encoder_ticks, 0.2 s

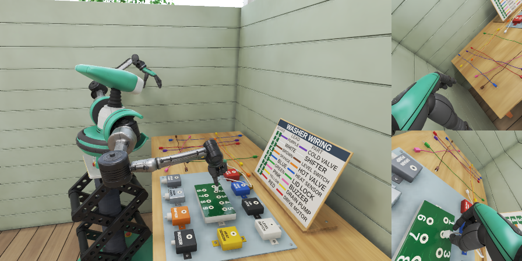R joints 110 120 -95 107 120 -72 -74, 335 -513 85, 17 -8 -98, 58 81 4, 1, tips 15 35 125, 16 59 126, 6 44 74, -10 40 66, -21 39 59. L joints 18 109 29 93 125 -88 -14, 414 388 380, 0 0 -100, -85 52 0, 96, tips 15 12 123, 21 -106 124, 4 -106 125, -13 -107 122, -28 -104 102. Torso joints 207. Base. Camera -182 -1181 594, 50 81 -32, 85 -53 0
3299,3413,968,3264,3410,1227,1201,1,15,35,125,16,59,126,6,44,74,-10,40,66,-21,39,59,2251,3284,2377,3103,3470,1042,1885,96,15,12,123,21,-106,124,4,-106,125,-13,-107,122,-28,-104,102,207,0,0,2048

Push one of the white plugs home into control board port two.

3307,3415,955,3251,3434,1227,1178,0,16,41,123,17,52,124,6,44,73,-10,40,65,-21,39,58,2251,3284,2377,3103,3470,1042,1885,96,15,12,123,21,-106,124,4,-106,125,-13,-107,122,-28,-104,102,207,0,0,2048
